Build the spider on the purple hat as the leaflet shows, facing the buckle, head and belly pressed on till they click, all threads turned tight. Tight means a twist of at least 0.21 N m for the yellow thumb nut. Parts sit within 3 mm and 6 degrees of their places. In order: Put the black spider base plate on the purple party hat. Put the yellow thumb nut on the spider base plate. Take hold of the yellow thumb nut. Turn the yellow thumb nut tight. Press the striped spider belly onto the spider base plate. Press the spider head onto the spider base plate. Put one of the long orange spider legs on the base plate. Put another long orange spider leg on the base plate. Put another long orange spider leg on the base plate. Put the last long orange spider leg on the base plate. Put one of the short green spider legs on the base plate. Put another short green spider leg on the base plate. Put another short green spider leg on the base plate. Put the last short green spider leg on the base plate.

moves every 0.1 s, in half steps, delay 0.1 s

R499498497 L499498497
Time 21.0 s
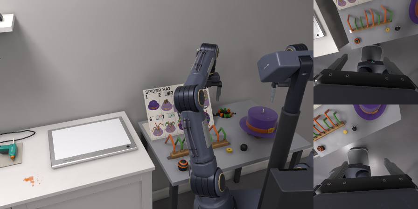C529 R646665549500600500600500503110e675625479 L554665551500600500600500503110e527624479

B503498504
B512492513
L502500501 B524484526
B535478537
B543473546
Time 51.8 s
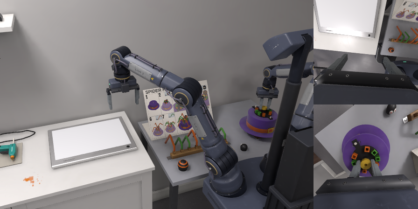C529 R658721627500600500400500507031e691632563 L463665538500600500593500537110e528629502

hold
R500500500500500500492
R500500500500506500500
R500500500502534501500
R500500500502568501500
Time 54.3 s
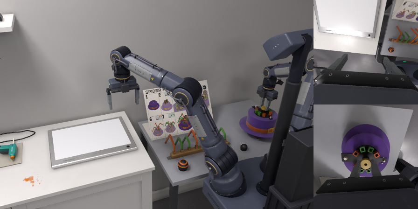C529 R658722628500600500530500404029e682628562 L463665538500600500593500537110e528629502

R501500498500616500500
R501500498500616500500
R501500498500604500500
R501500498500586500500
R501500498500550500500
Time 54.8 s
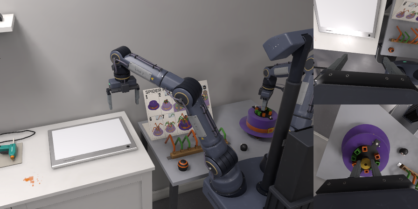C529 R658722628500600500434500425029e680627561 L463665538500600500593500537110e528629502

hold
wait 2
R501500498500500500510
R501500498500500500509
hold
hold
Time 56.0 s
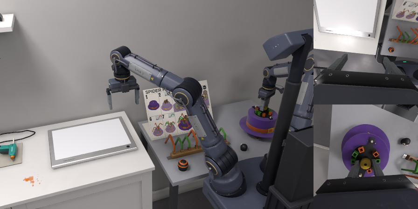C529 R658722628500600500436500423038e680627561 L463665538500600500593500537110e528629502

R501500498500396500500
R501498498500386500500
R501498498500380500500
R501500498499380502500
R501500498499382502500e514506504
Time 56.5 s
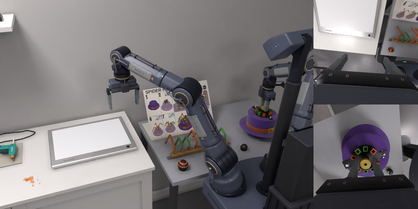C529 R658722627500600500535500406038e682628562 L463665538500600500593500537110e528629502

R501498498500384500500
R503498499500382500500
R501498498500382500500
R501500498500384500500
R501500498500384500500
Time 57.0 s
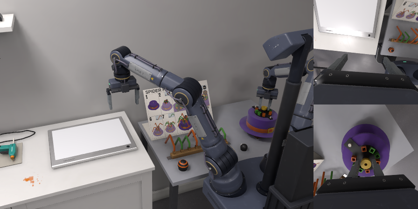C529 R657722627500600500599500490038e684629562 L463665538500600500593500537110e528629502

R501500498500382500500
R501498498500380500500
R501498498500382500500
R503500499500384500500
R501500498500382500500
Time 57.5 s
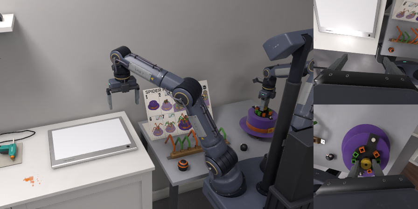C529 R658722627500600500555500584038e686630563 L463665538500600500593500537110e528629502

R501498498500380500500
R501498498500380500500
R501498498500382500500e514508504
R501500498500380500500
R503500499500382500500
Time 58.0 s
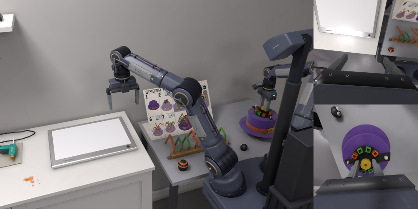C529 R658722627500600500449500586038e689631563 L463665538500600500593500537110e528629502

R501498498499382502500
R501498498499392502500
R501500498500402500500
R501500498502434501492
R501498498502468501500
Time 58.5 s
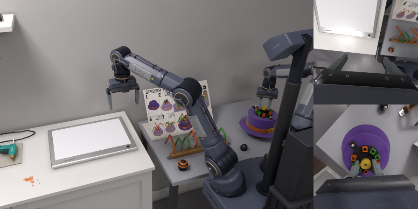C529 R658722627500600500401500511038e691632564 L463665539500600500593500537110e528629502

R501498498500492500492
hold
R501500498500502500492
hold
R501500498500500500492
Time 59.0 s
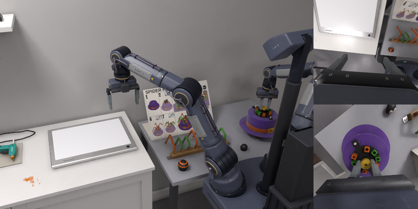C529 R658722627500600500400500508029e691632564 L463665539500600500593500537110e528629502

hold
R501500498500518500500
R501500498500552500500
R501500498500582500500
R501500498500604500500
R501500498500616500500
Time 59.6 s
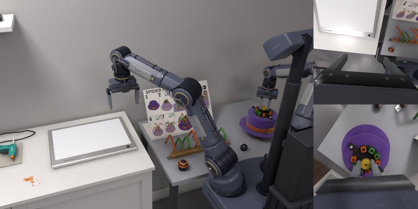C529 R658722627500600500414500551029e689632563 L463665538500600500593500537110e528629502

R501500498500618500500
R501500498500618500500
R501500498500616500500
R501500498500618500500
R501500498500620500500
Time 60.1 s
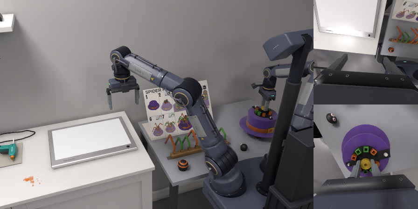C529 R657722628500600500506500600029e687630563 L463665539500600500593500537110e528629502

R502500497500618500500
R502500497500620500500
R502500497498620499500
R502500497498618499500
R500500496500618500500e499500502
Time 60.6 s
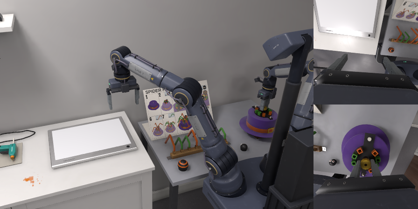C529 R658722628500600500592500539029e684629562 L463665539500600500593500537110e528629502

R500500496500620500500
R500500496500620500500
R500500496500620500500
R500500496500620500500
R499500497500620500500
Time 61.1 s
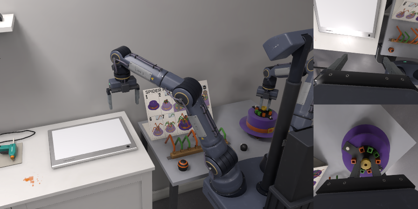C529 R658722628500600500576500435029e683629562 L463665539500600500593500537110e528629502

R499500497500618500500
R499500497500618500500
R499500497500620500500
R499500497500620500500
R499500497500610500500
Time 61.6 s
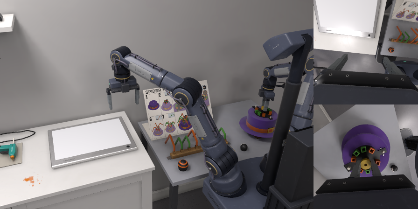C529 R658722628500600500475500403029e681628561 L463665538500600500593500537110e528629502

R499500497500596500500
R499500497500566500500
R499500497500532500500
hold
hold
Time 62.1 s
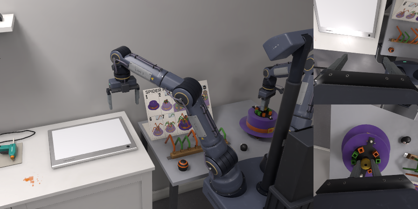C529 R658722627501600500423500436029e679627561 L463665539500600500593500537110e528629502

R498500499499498502510
R498500499499498502509
hold
hold
R501500498
hold
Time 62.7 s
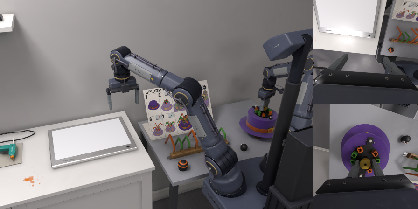C529 R657722627500600499424500436038e679627562 L463665539500600500593500537110e528629502

R503498499500494500500
R501498498500466500500
R501498498502432501500
R501498498502404501500
R501500498500390500500
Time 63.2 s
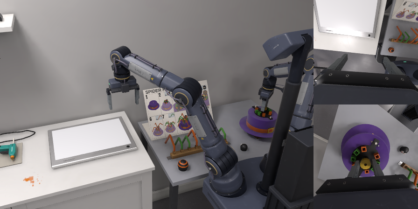C529 R657722627500600500459500409038e680628561 L463665538500600500593500537110e528629502

R501500498500384500500
R503500499500384500500
R501498498500382500500
R501498498500380500500
R501498498500382500500e514506504
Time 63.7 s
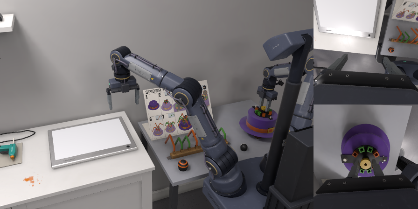C529 R658722627500600500563500422038e682628562 L463665538500600500593500537110e528629502

R501500498500382500500
R503500499500380500500
R501500498500380500500
R501498498500382500500
R501498498500382500500
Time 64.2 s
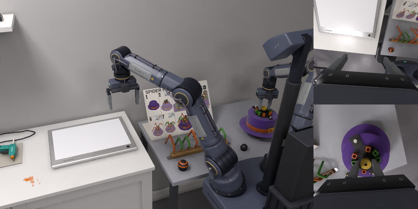C529 R658722627500600500598500522038e685629562 L463665538500600500593500537110e528629502

R501498498500382500500
R501500498500382500500
R501500498500382500500
R501500498500380500500
R501498498500382500500
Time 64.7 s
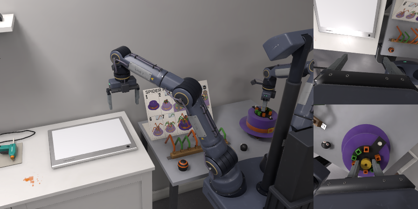C529 R658722627500600500524500597038e687630563 L463665538500600500593500537110e528629502

R501498498500382500500
R501498498500380500500
R501500498500382500500e516508505
R503500499500382500500
R503500499500382500500
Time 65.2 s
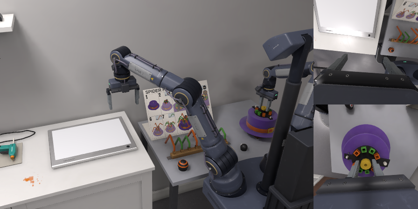C529 R658722627500600500423500564038e690632564 L463665538500600500593500537110e528629502

R501498498500398500500
R499498497500414500492
R501500498499452502500
R501500498499482502492
R501498498502498501500
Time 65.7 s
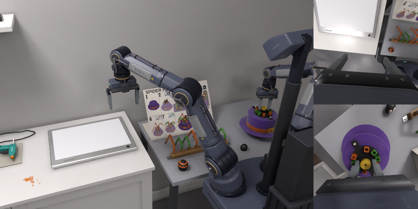C529 R658722627500600499400500508030e691633564 L463665539500600500593500537110e528629502

R501498498502500501492
hold
R501498498500506500492
R501498498500536500500
R501498498500570500500
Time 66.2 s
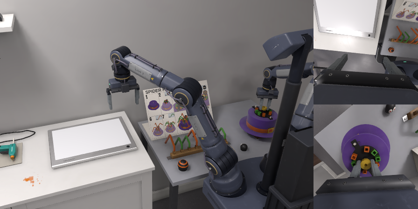C529 R658722627500600500402500519029e691632564 L463665539500600500593500537110e528629502

R501498498500596500500
R501498498500610500500
R501498498500618500500
R501498498500618500500
R501498498500620500500
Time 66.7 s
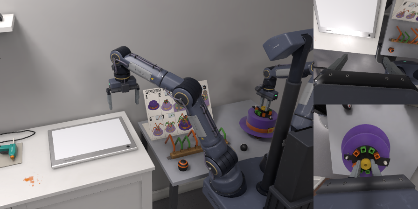C529 R658722628500600500463500593029e688631563 L463665539500600500593500537110e528629502

R501498498500620500500
R501498498500616500500
R501498498500620500500
R502498497500620500500
R502498497500618500500
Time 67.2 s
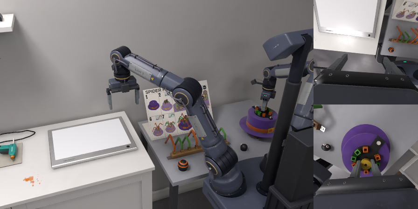C529 R658722628500600500567500574029e686630562 L463665539500600500593500537110e528629502

R502498497500618500500
R502498497500620500500
R500498496500622500500
R500498496500618500500
R500498496500618500500
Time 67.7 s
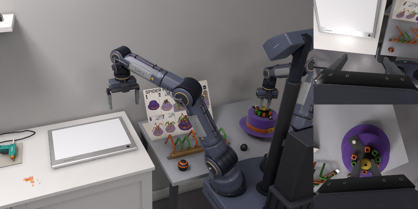C529 R658722628500600500596500472029e683629562 L463665539500600500593500537110e528629502

R500498496500618500500e499500502
R499498497500620500500
R499498497500620500500
R499498497500620500500
R499498497500618500500
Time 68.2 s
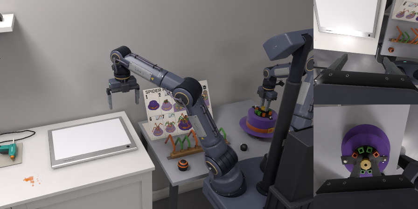C529 R658722628500600500518500402029e682628562 L463665539500600500593500537110e528629502

R499498497500604500500
R499498497500586500500
R501498498500552500500
R502498497500522500500
hold
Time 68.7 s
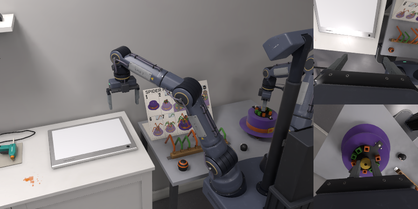C529 R657722628500600500458500409030e680628562 L463665539500600500593500537110e528629502

hold
R502498497500502500510
R502498497500502500508
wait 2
R501496498
R501484498
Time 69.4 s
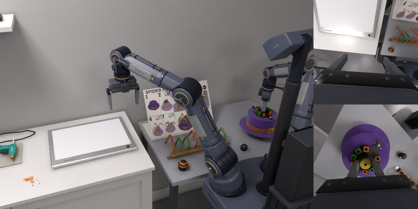C529 R658722627500600500457500410040e680628561 L463665538500600500593500537110e528629502

R498466496
R481454486500494500500
R457456471500486500538
R429474451500478500500
R406492435500472500500
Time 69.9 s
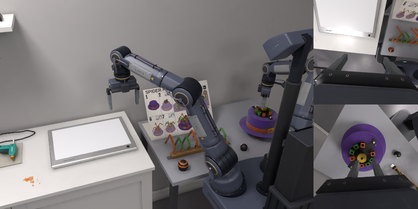C529 R651713623500600500463500407038e681626556 L463665538500600500593500537110e528629502

R396508429499470502500
R394518425499470502500
R397522427500470500500
R399524431500470500500
R396526429499468502500
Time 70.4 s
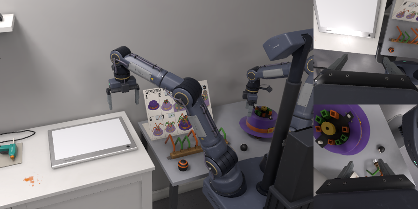C529 R623717604501600501491501400076e675625559 L463665538500600500593500537110e528629502

R398526430499470502500
R398526430499470502500e441510539
R396526429499470502500
R398526430499470502500
R398526430499470502500
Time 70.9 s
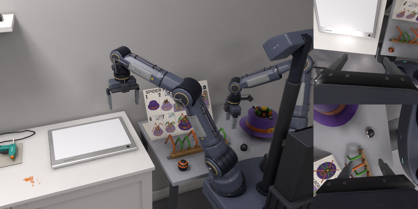C529 R594724586500600500520500402076e657628568 L463665539500600500593500537110e528629502

R398526430499470502500
R399526431499470502500
R399526431501470503500e403530508
R399524431502470501500e402536503
R399526431500470500500
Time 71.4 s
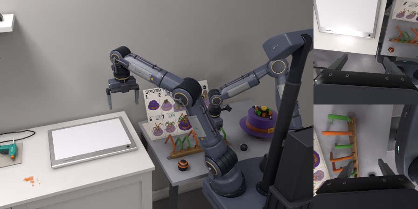C529 R566732567500600500547500412076e631635571 L462665538500600500593500537110e528629502

R398530430499470502500
R401532432501470503500
R404536434501470503500
R425538447499476502500e424554479
R447538465499484502500e445548487
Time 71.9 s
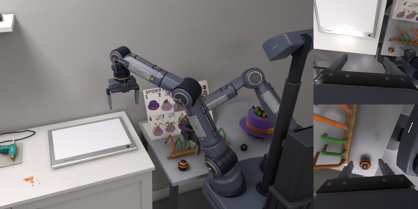C529 R538741549501600500569499428076e605649564 L462665538500600500593500537110e528629502

R474532484e469530493
R493524496501498503500e487514499
hold
R503502499
hold
